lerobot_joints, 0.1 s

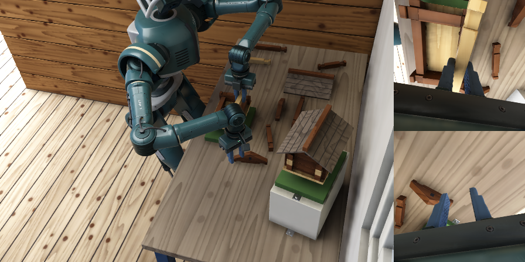R joints 74 58 -75 105 -98 93 74, 449 -278 119, 1 1 -100, -47 -88 -1, 36. L joints 102 12 -100 107 -81 80 8, 351 -23 157, 0 0 -100, 100 8 0, 17. Torso joints 381. Base. Camera 924 -1248 1359, -38 59 -71, 88 47 -8
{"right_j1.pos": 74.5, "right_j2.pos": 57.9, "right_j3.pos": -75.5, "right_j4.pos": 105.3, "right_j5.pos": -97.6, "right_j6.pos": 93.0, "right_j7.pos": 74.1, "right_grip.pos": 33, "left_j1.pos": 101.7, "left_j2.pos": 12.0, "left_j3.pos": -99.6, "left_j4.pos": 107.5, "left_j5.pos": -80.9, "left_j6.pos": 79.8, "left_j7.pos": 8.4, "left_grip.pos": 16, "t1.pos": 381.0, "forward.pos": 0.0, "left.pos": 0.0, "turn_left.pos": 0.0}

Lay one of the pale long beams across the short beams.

{"right_j1.pos": 74.5, "right_j2.pos": 57.9, "right_j3.pos": -75.5, "right_j4.pos": 105.4, "right_j5.pos": -97.6, "right_j6.pos": 92.9, "right_j7.pos": 74.1, "right_grip.pos": 33, "left_j1.pos": 100.8, "left_j2.pos": 10.1, "left_j3.pos": -100.4, "left_j4.pos": 105.5, "left_j5.pos": -81.7, "left_j6.pos": 79.0, "left_j7.pos": 12.3, "left_grip.pos": 0, "t1.pos": 381.1, "forward.pos": 0.1, "left.pos": 0.0, "turn_left.pos": 0.0}
